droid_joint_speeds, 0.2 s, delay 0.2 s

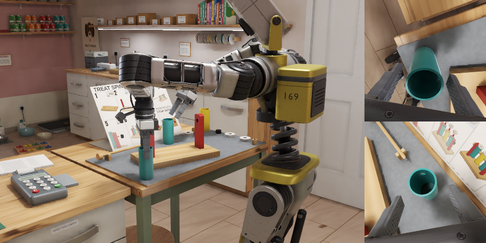R joints 108 44 -128 91 -61 33 -25, 550 -165 1000, 33 47 -82, 81 -58 -1, 70. L joints 108 58 -123 119 90 -70 106, 378 247 965, 1 0 -100, 74 -68 0, 70. Torso joints 474. Base. Camera -492 1272 1390, 56 -80 -23, -82 -57 -1

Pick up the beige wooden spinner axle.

[0.00, 0.00, 0.00, 0.00, 0.00, 0.00, 0.00, 0.36, 0.00, 0.00, 0.00, 0.00, 0.00, 0.00, 0.00, 0.41, 0.000, 0.000, 0.000, 0.00]
